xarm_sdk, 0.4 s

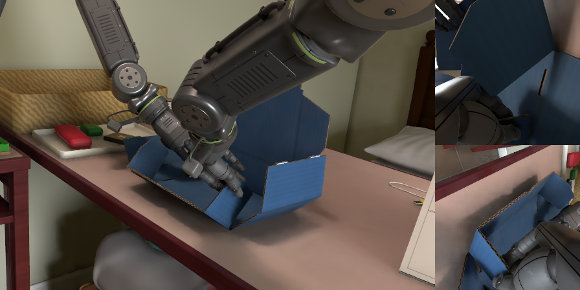R 445 -120 867, 67 -22 -71, -1 95 -30, 0, tips 13 32 104, 19 45 106, 3 42 103, -10 38 102, -23 40 91. L 527 109 831, 64 2 -77, 4 100 5, 0, tips 13 -36 105, 16 -46 105, 3 -45 105, -10 -43 102, -23 -42 92. Base. Camera -1 -614 1124, 61 74 -27, 79 -61 10
right.set_servo_cartesian([444.8, -120.0, 867.3, -156.8, 39.8, -164.2])
right.set_gripper_position(0)
right.move_thumb(13.2, 31.7, 104.1)
right.move_index(18.7, 45.1, 106.3)
right.move_middle(3.3, 42.4, 103.5)
right.move_ring(-10.5, 38.5, 102.0)
right.move_little(-23.5, 40.0, 91.3)
left.set_servo_cartesian([526.8, 108.6, 830.8, 175.9, 39.9, 175.1])
left.set_gripper_position(0)
left.move_thumb(12.8, -35.5, 104.8)
left.move_index(16.0, -46.3, 105.1)
left.move_middle(3.0, -45.4, 104.5)
left.move_ring(-10.4, -43.0, 101.9)
left.move_little(-23.4, -42.3, 91.8)
base.move(0.0, 0.0, 0.0)

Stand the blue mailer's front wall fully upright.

right.set_servo_cartesian([452.5, -118.9, 865.4, -158.1, 34.3, -166.5])
right.move_thumb(13.7, 44.9, 98.5)
right.move_index(16.4, 33.1, 101.4)
right.move_middle(4.1, 42.1, 103.1)
right.move_ring(-10.4, 38.4, 102.0)
right.move_little(-23.5, 40.1, 91.3)
left.set_servo_cartesian([527.7, 108.5, 828.1, 175.9, 39.9, 175.1])
left.move_thumb(17.1, -52.5, 97.8)
left.move_index(16.5, -33.5, 99.4)
left.move_middle(3.2, -43.3, 103.7)
left.move_ring(-9.7, -39.0, 100.1)
left.move_little(-23.1, -42.5, 91.6)
